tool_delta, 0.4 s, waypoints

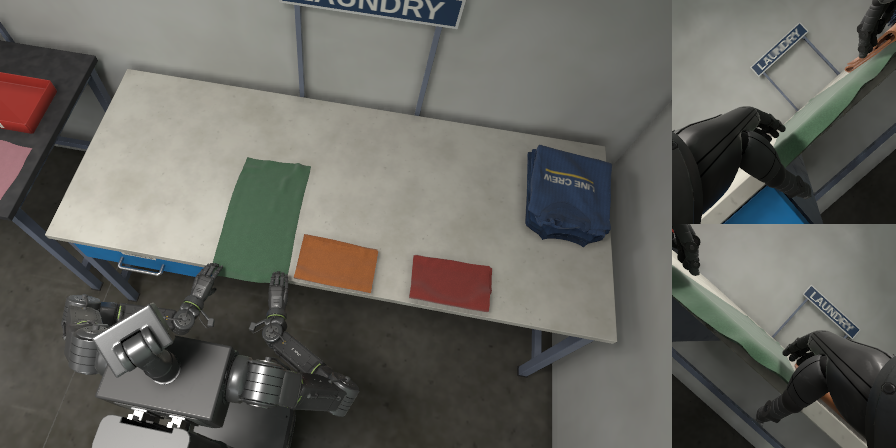R -169 1670 605, 1 74 67, 0 -67 74, 75, tips 13 -5 104, 18 83 105, 3 83 105, -10 84 102, -23 83 88. L -375 1671 632, 23 74 63, -26 67 -69, 75, tips 13 5 105, 18 -83 105, 3 -83 105, -11 -83 103, -23 -81 89. Base. Camera 2467, 2 89 45, 100 -2 0

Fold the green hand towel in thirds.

R499492511500500500499t500500500i500500500m500500500r500500500l500502499 L499507511500500500500t500498500i500501500m500501500r500501500l499498499 B500500500
